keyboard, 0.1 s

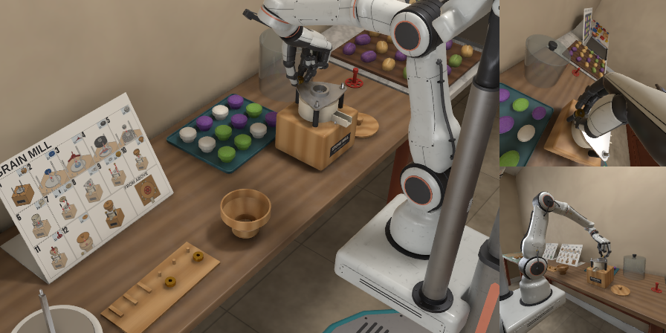R 149 1059 1696, -1 100 0, 68 1 73, 16, tips 21 48 175, 34 86 177, 8 85 177, -14 57 89, -30 56 81. Base. Camera 1275, 1 63 78, 100 -1 0

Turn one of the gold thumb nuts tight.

> e11 x15 ring 0 0 -1
